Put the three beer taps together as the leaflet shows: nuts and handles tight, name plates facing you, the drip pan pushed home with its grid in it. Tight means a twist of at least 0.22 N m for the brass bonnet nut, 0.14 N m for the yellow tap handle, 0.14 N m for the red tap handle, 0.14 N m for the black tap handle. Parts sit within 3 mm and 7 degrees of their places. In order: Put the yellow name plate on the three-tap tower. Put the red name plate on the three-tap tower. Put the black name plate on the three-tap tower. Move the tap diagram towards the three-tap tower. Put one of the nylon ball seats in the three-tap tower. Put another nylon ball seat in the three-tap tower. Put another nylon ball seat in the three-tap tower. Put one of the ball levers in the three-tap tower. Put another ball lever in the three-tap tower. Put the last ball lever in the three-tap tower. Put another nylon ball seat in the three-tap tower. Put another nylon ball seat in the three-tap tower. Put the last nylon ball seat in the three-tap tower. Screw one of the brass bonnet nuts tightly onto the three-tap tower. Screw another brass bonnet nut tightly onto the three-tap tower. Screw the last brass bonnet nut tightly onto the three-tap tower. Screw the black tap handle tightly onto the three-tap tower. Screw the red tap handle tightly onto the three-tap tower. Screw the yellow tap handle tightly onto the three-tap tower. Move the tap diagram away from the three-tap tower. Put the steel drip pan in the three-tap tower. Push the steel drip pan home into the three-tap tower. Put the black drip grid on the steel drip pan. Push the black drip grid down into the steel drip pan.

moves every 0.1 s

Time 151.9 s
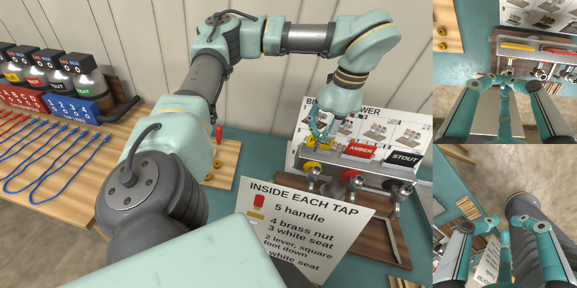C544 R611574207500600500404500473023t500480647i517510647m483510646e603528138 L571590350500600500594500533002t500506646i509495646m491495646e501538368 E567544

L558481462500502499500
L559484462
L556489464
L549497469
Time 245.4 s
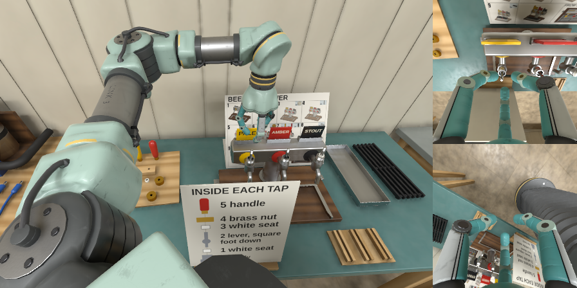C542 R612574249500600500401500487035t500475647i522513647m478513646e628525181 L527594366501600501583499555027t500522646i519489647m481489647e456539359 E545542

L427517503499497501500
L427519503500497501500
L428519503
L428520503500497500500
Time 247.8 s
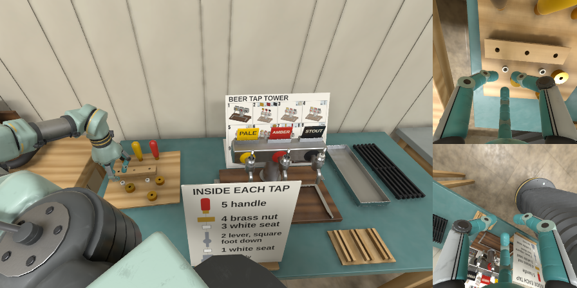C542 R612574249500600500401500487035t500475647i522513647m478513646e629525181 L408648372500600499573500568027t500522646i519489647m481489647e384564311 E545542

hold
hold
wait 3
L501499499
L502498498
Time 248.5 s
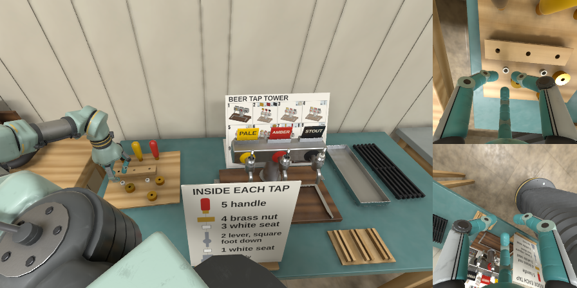C542 R612574249500600500401500487035t500475647i522513647m478513646e628525181 L408649372500600499573500568027t500522646i519489647m481489647e384565311 E545542

hold
L502498498
hold
hold
hold
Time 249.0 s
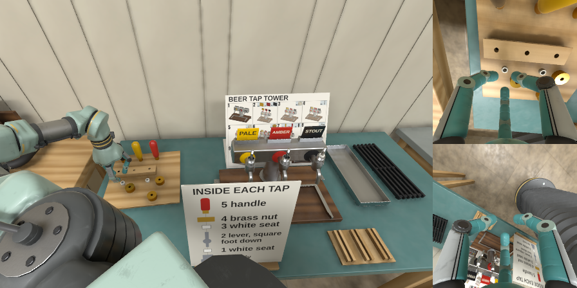C542 R612574249500600500401500487035t500475647i522513647m478513646e628525181 L409649372500600499573500568027t500522646i519489647m481489647e384565311 E545542

L500507499
L500516499
L500523499
L500525500t500496500i496502500m504502500e506509508
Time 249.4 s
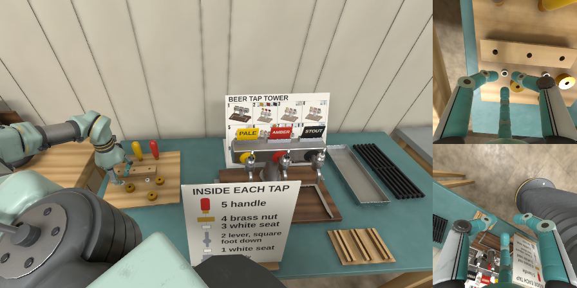C542 R612574249500600500401500487035t500475647i522513647m478513646e628525181 L409654372500600499573500568027t500522646i519489647m481489647e385565312 E545542

L499523499501500500500m504503500
L499520499t500496500i496502500m504503500
L500513499t500496500i495503500m505503500
Lt500496500m505502500
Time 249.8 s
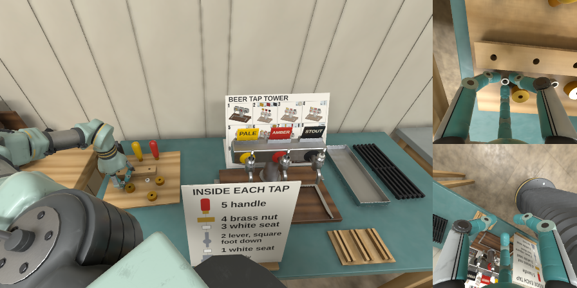C542 R612574249500600500401500487035t500475647i522513647m478513646e629525181 L408660372500600500573500568016t500516646i514492647m486492647e387568314 E545542

Lt500496500i495503500m505502500
Lt500496500i495503499m505503499
Lt500499500i498501499m502501499
Lt500497498i494504496m506504496
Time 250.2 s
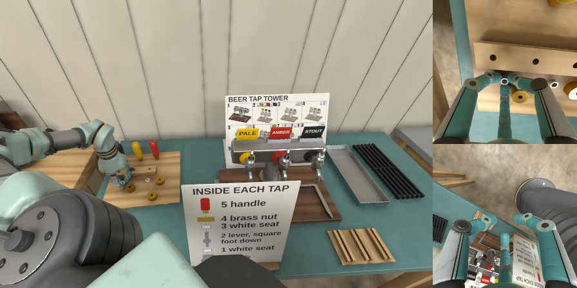C542 R612574249500600500401500487035t500475647i522513647m478513646e628525182 L408660373500600500573500568013t500514647i513492647m487492647e387568314 E545542

Lt500494496i490506494m510506494
Lt500493496i489506494m511506494
Li490506495m510505495
Li491506495
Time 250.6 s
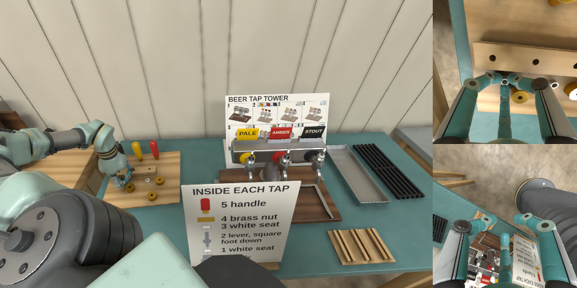C542 R612574249500600500401500487035t500475647i522513647m478513646e628525181 L409661372500600500573500568011t500513646i512493646m488493646e387568314 E545542

L501492498
L503480498
L513468497
L527458497e498491499
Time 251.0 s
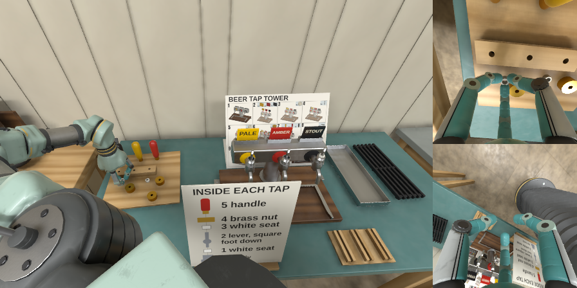C542 R612574249500600500401500487035t500475647i522513647m478513646e629525181 L411655372500600500573500568011t500513646i512493646m489493646e386567313 E545542

L542455495
L553455495
L559457494
L562459494
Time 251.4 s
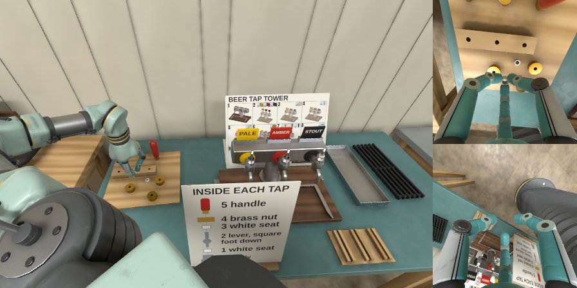C542 R612574249500600500401500487035t500475647i522513647m478513646e628525181 L427641371500600500573500568011t500513646i512493646m489493646e386564315 E545542

L564461493
L564462493e521492531
L565464492
L565464493
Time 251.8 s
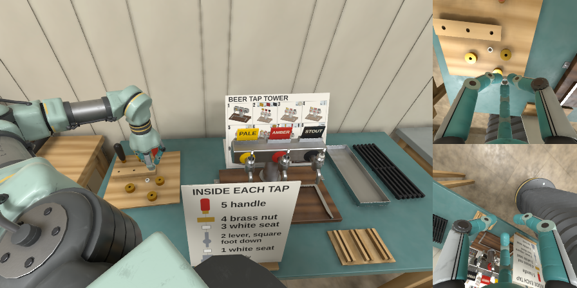C542 R612574249500600500401500487035t500475647i522513647m478513646e628525181 L444631370500600500573500568011t500513646i512493646m489493646e392561324 E545542

L566465493
L566465493
L567466493
L567467493t500493497m509506496
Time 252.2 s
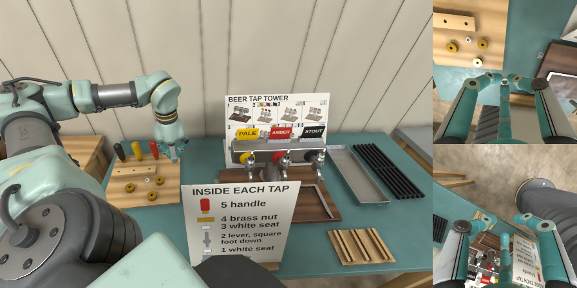C542 R612574249500600500401500487035t500475647i522513647m478513646e628525181 L468619368500600500573500568011t500513646i512493646m489493646e403556336 E545542

L567468493
L567468492e555475536
L568468492
L568469493
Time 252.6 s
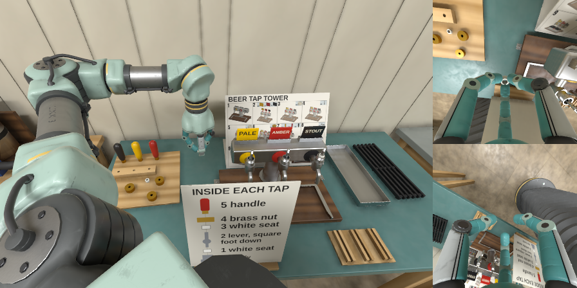C542 R612574249500600500401500487035t500475647i522513647m478513646e628525181 L486611366500600500573500568011t500514646i512493646m488494647e418549348 E545542

L568470493
L568471493
L568472492
L569472492
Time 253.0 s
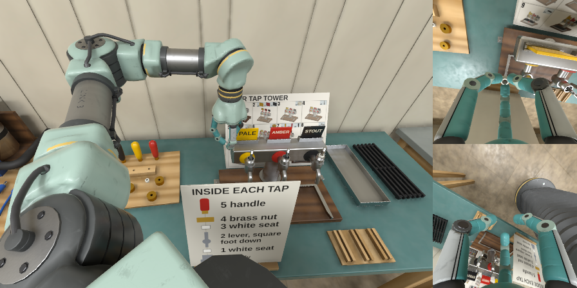C542 R612574249500600500401500487035t500475647i522513647m478513646e628525181 L508602365500600500573500568011t500514646i512493646m488494647e438541355 E545542

L569473492
L570474493
L570477493
L571479493
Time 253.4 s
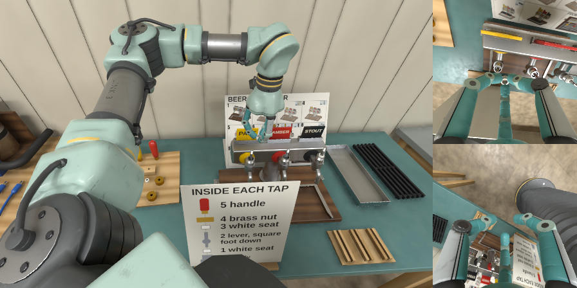C542 R612574249500600500401500487035t500475647i522513647m478513646e628525181 L533593363500600500573500568011t500514646i512493646m488494647e459535358 E545542

L567485492
L560492493
L545503494
L527514497
